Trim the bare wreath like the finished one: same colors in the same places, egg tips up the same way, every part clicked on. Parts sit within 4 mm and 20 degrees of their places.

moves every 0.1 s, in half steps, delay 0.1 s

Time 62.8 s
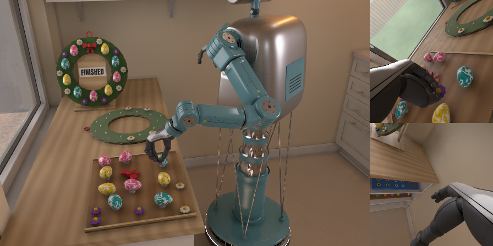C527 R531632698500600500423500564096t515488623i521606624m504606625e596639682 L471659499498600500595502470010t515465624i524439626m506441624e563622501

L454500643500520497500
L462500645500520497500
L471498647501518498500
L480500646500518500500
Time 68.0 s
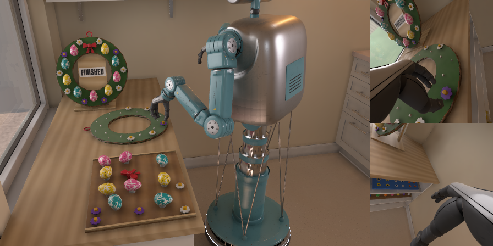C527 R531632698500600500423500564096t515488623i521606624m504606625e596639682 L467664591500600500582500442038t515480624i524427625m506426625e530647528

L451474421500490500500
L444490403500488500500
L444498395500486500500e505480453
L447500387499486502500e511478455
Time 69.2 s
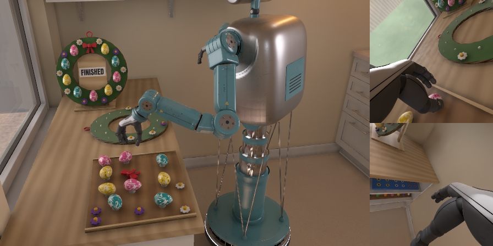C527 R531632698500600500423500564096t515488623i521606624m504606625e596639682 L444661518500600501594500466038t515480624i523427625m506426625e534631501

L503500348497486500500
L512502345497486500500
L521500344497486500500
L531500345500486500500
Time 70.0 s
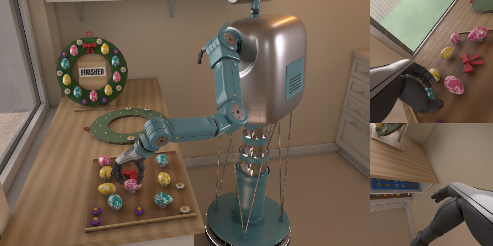C527 R531632698500600500423500564096t515488623i521606624m504606625e596639682 L456661455500600501599500485038t515480624i523427625m506426625e536618490

L536506427497492500500
L520512462
L509514486
L501512498
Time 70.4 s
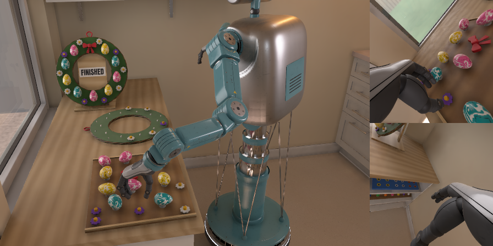C527 R531632698500600500423500564096t515488623i521606624m504606625e596639682 L461663445500600500599500488038t515480624i523427625m506426625e535616488

hold
hold
hold
L500514500502500504500t500494500i500505500m500505500
L501532498501500508500
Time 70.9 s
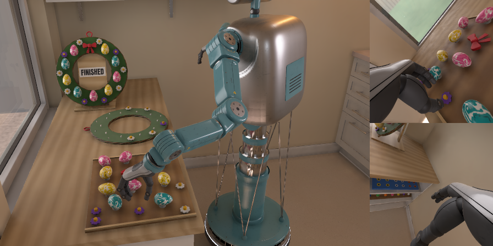C527 R531632698500600500423500564096t515488623i521606624m504606625e596639682 L461664445500600500599500488038t515480624i523427625m506426625e535617489

L501544498501500511500i500505500m500505500
L503546500501500511500t500495500i500505500m500505500
L502536501501500508500t500496500i500505500m500505500
L500524500t500496500i500505500m500505500
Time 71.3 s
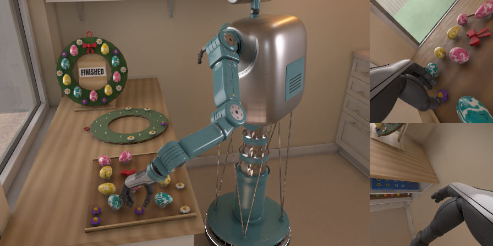C527 R531632698500600500423500564096t515488623i521606624m504606625e596639682 L461673445492600501599508488024t515473624i524434625m506433625e534621492

L500512500t500496500i500505500m500505500
Lt500496500i500505500m500505500
Lt500496500i500505500m500505500
Lt500495500i500506500m501500500
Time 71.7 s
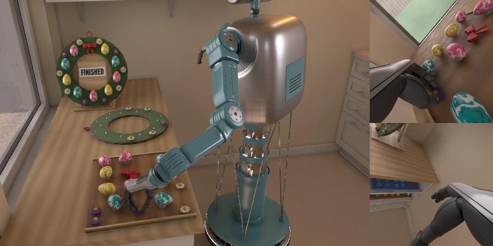C527 R531632698500600500423500564096t515488623i521606624m504606625e596639682 L461675445491600501599509488014t515469625i524440626m506439626e534621492

L500504500t500500499i500506500
L500506500i500506499m500500499
Lt500495499i499503499m499504499
Lt501490498i499503498m499506498
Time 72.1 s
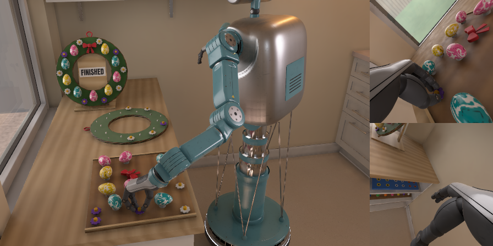C527 R531632698500600500423500564096t515488623i521606624m504606625e596639682 L461675445491600501599509488013t515469624i524444626m507438625e533621492

L501506498i499503498
hold
hold
L500504500
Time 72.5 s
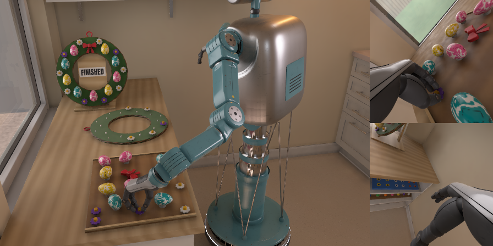C527 R531632698500600500423500564096t515488623i521606624m504606625e596639682 L461675445491600501599509488012t515468625i524443626m506439626e533621492

L502490501
L501472506
L500448526500504500500
L503434554500508497500
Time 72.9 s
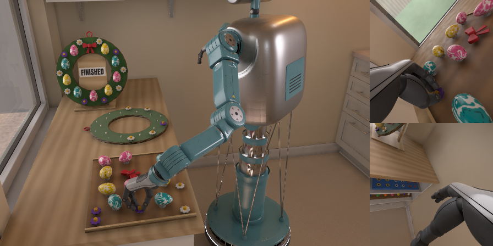C527 R531632698500600500423500564096t515488623i521606624m504606625e596639682 L461671446491600501599509488012t515468625i524443626m506439626e536621492

L504436591499514494500
L503450621499518494500e548518521
L504472637499522494500
L505490646499522494500
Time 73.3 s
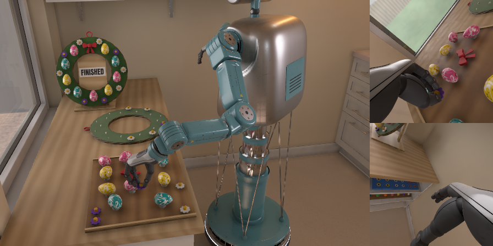C527 R531632698500600500423500564096t515488623i521606624m504606625e596639682 L461659465495600500597505478012t515468625i524443626m506439626e547624496

L505500649501522496500
L505502649501524496500
L505502649501524496500
L505500649501524496500
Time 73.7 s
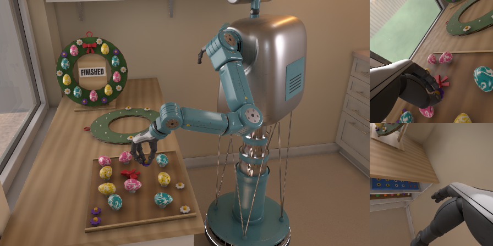C527 R531632698500600500423500564096t515488623i521606624m504606625e596639682 L463659496498600499593501462012t515468625i524443626m506439626e552628501

L504500647503522497500e494524526
L505500646501522498500e486528527
L505500646500522500500e479528526
L507500647503524500500e470528527
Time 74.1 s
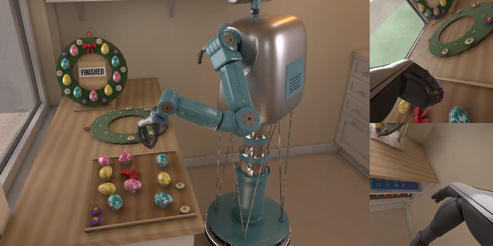C527 R531632698500600500423500564096t515488623i521606624m504606625e596639682 L464659526500600499586499448012t515468625i524443626m506439626e549633506

L505500646503524500500e458530530
L506500644501522498500e449532534
L505500646500522500500e440534542
L505500646502522501500e434534549
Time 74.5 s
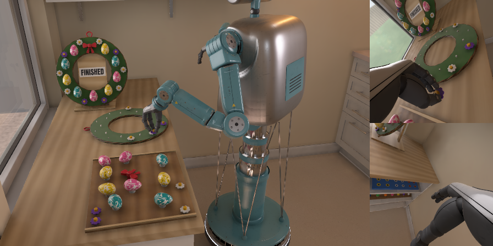C527 R531632698500600500423500564096t515488623i521606624m504606625e596639682 L465659560500600499575499434012t515468625i524443626m506439626e539640514

L508500646503522500500e431534560
L508500646501522498500e428530573
L507500647500522500500e429524584
L507500647502524501500e436520592
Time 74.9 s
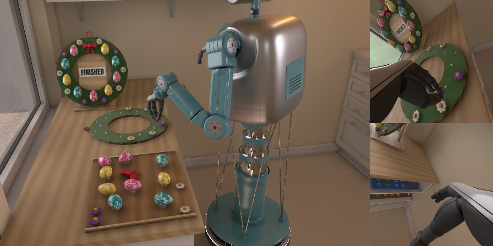C527 R531632698500600500423500564096t515488623i521606624m504606625e596639682 L465659587500600499565499424012t515468625i524443626m506439626e524646528

L508500643503524500500
L508502633503520500500
L507516606501516498500
L505530573501512498500
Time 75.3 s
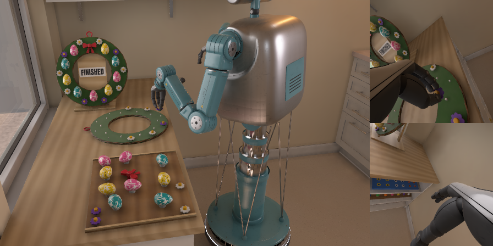C527 R531632698500600500423500564096t515488623i521606624m504606625e596639682 L466659615500600499553500415012t515468625i524443626m506439626e514648546

L501536540
L502534517502502501500e503500493
L503522503
L501508498
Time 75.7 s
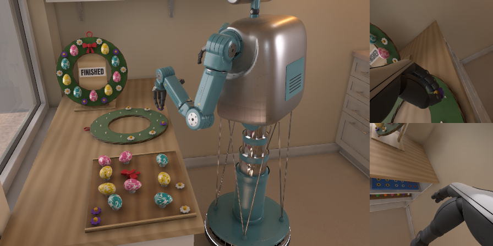C527 R531632698500600500423500564096t515488623i521606624m504606625e596639682 L467666623500600499550499413012t515468625i524443626m506439626e513648547

hold
hold
L497510500501494498500
L493520502500490500500
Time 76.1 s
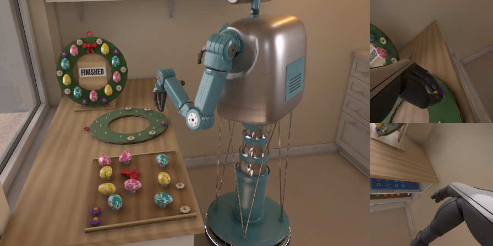C527 R531632698500600500423500564096t515488623i521606624m504606625e596639682 L467667623500600500551500414012t515468625i524443626m506439626e514648547

L493524502500490500500
L496522502500494500500
L500520500
L500514500
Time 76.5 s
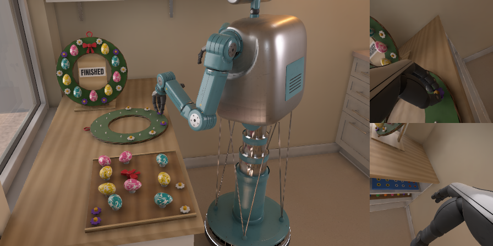C527 R531632698500600500423500564096t515488623i521606624m504606625e596639682 L466672623500600500555500417012t515468625i524443626m506439626e516648547

L500514500
L500514500
L500514500
L500518500e494498488
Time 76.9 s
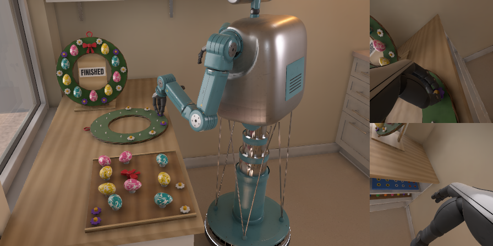C527 R531632698500600500423500564096t515488623i521606624m504606625e596639682 L466674623500600500555500416010t515468625i524442626m506444624e517648547

L500518500e493498487
hold
L498510499
L498502499
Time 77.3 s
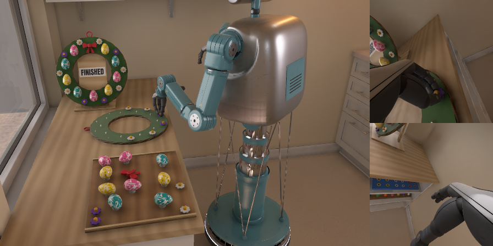C527 R531632698500600500423500564096t515488623i521606624m504606625e596639682 L466674623500600500555500416010t515468625i524443625m506444624e515648545

L498498499
L500496500
hold
L499496502
hold
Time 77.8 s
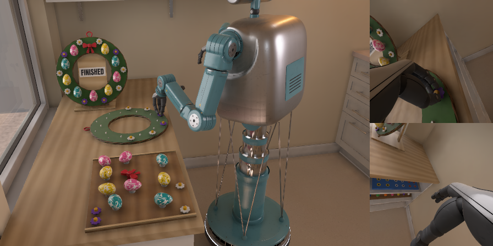C527 R531632698500600500423500564096t515488623i521606624m504606625e596639682 L466674623500600500555500416009t515467625i524442626m506444624e515648546

hold
hold
L500500500t501494499i499504499m500498501
Lt501501499i499496499m501492501
Lt500510500i501489500m501485502
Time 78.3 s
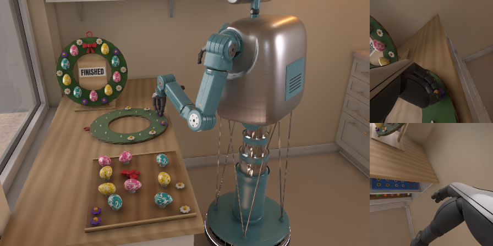C527 R531632698500600500423500564096t515488623i521606624m504606625e596639682 L466673623500600500555500416011t515467624i524441626m506441624e515648546

L500498500t500513500i501489500m500485501
L500486497i500489500
L498470493500498500500
L493454474500490500500m500499500
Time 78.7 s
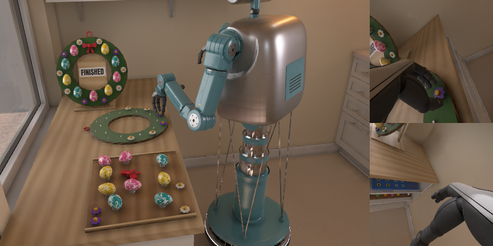C527 R531632698500600500423500564096t515488623i521606624m504606625e596639682 L466670623500600500555500417036t515479624i524428625m506427625e514648546

L489446447500484500500
L481458410500472500500
L473476380500464500500
L469492361500458500500
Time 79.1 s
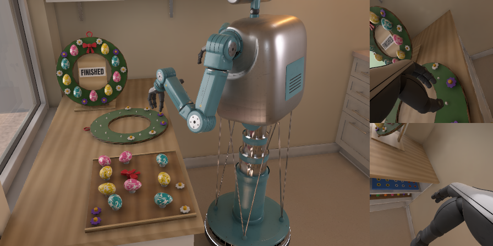C527 R531632698500600500423500564096t515488623i521606624m504606625e596639682 L462662606500600500570500428038t515480624i524427625m506427625e517647537

L467498357498456499500e551492431
L466500354498454499500
L466502354498454499500
L465502353497454500500
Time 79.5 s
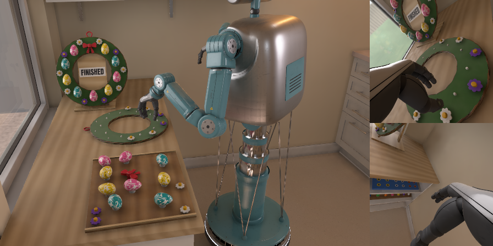C527 R531632698500600500423500564096t515488623i521606624m504606625e596639682 L454661572500600501591500458038t515480624i524427625m506427625e527645523

L465502353499454502500
L466502354499454502500
L466502354498454499500
L465500353498454499500
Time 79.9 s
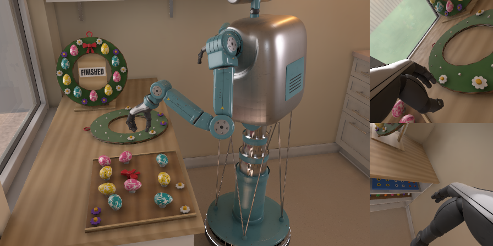C527 R531632698500600500423500564096t515488623i521606624m504606625e596639682 L449661545500600501599500485038t515480624i524427625m506427625e534641516

L465500353497454500500
L466502354499454502500
L466502354499454502500
L465502353500454500500
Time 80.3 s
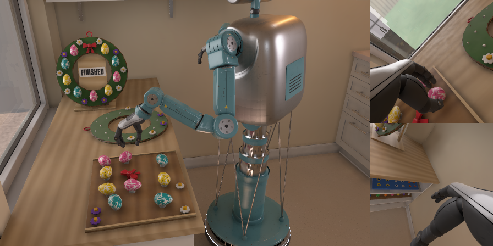C527 R531632698500600500423500564096t515488623i521606624m504606625e596639682 L442661515500600501598500518038t515480624i524427625m506427625e533639512

L465502353498454499500
L466502354497454500500
L466502354497454500500
L464502354499454502500
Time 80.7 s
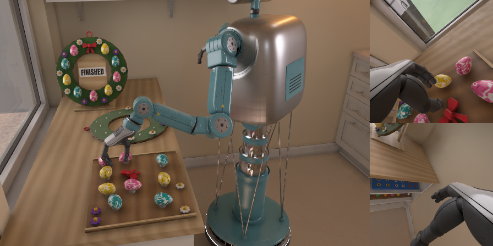C527 R531632698500600500423500564096t515488623i521606624m504606625e596639682 L435661485500600500588500548038t515480624i524427625m506427625e524636508

L464502354499456502500
L467502357497456500500
L469502367498458499500
L475504395498466499500
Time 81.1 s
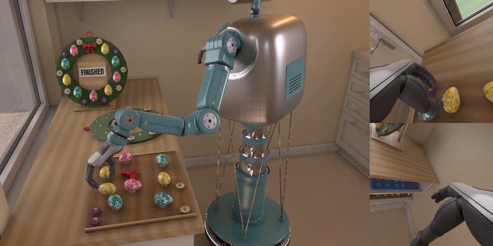C527 R531632698500600500423500564096t515488623i521606624m504606625e596639682 L429661455500600501569499573038t515480624i524427625m506427625e510627502

L481506425497476500500
L489512460
L495516483497496500500
hold
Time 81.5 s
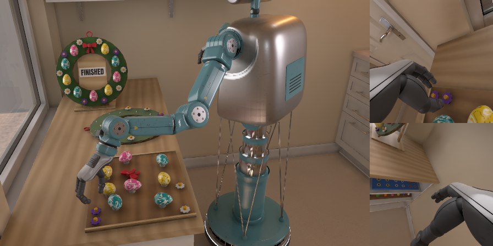C527 R531632698500600500423500564096t515488623i521606624m504606625e596639682 L426663445500600500560500580038t515480624i524427625m506427625e504622501

hold
hold
L500518503497500503500t500496500i500503500m500503500
L500534503492500507500t500494500i500505500m500505500
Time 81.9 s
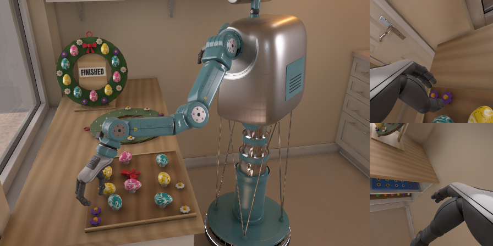C527 R531632698500600500423500564096t515488623i521606624m504606625e596639682 L426665445499600499560501580037t515479624i524427625m506427625e504623501

L502546504489500507500m500505500
L503546503491500508500t500495500i500505500m500505500
L502538501t500496500i500505500m500505500
L500524500t500496500i500505500m500505500
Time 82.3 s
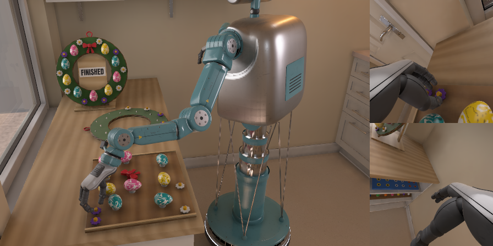C527 R531632698500600500423500564096t515488623i521606624m504606625e596639682 L427674445495600493560508580023t515472624i524434625m506434625e507628504

L500512500t500496500i500505500m500505500
Lt500496500i500505500m500505500
Lt500496500i500505500m500501500
L500502500t500495500i500505500m500500499
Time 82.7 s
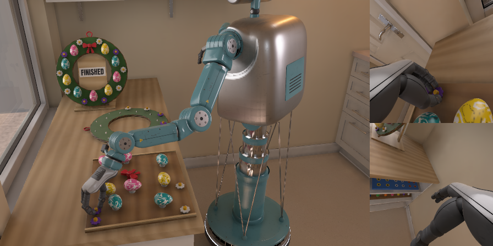C527 R531632698500600500423500564096t515488623i521606624m504606625e596639682 L427675445495600493560509580014t515468625i524440625m506438626e507628505

L500506500t500495500i500505500
L500508500t500494500i500506500
L500508500498500499500t500497499i499502499m500501500
Lt501494498i499503498m500503499
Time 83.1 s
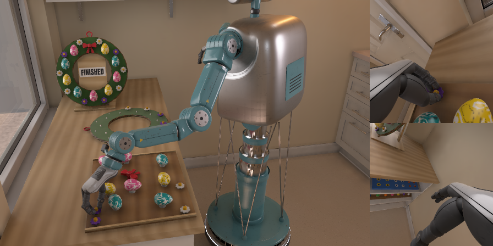C527 R531632699500600500423500564096t515488623i521606624m504606625e596639682 L427675445495600493560509580011t514466625i525443626m506437625e507628505

Lt501492497i498504498m500504499
hold
hold
L500490500t502493498
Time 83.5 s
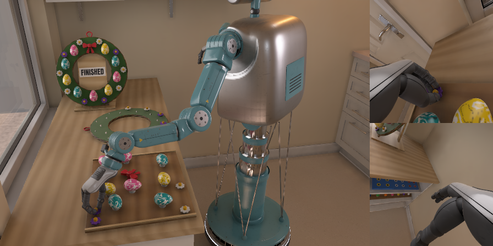C527 R531632698500600500423500564096t515488623i521606624m504606625e596639682 L426675445495600493560509580009t514465624i524440626m506441624e507628505

L499472504
L495448525501504498500
L492432551503510500500
L488434585504516498500
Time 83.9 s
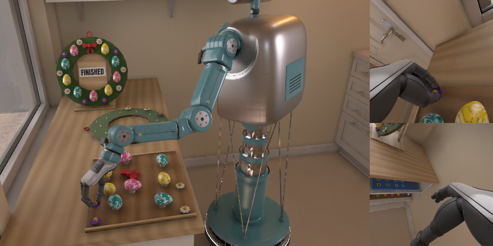C527 R531632698500600500423500564096t515488623i521606624m504606625e596639682 L426666450495600494562508578009t514465624i524440626m506441624e508628505

L485448614504522495500
L481472634505524494500e508518519
L479490640505526494500
L478500642505526497500
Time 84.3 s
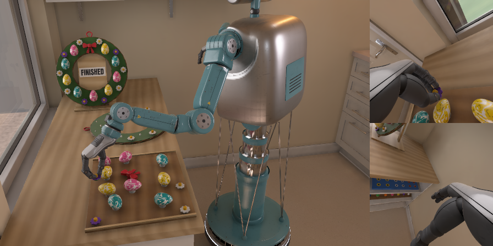C527 R531632698500600500423500564096t515488623i521606624m504606625e596639682 L422659476498600497574504567009t514465624i524440626m506441624e510632508

L479500643505528497500
L479502643504528495500
L479500643504526495500
L479500643503526497500
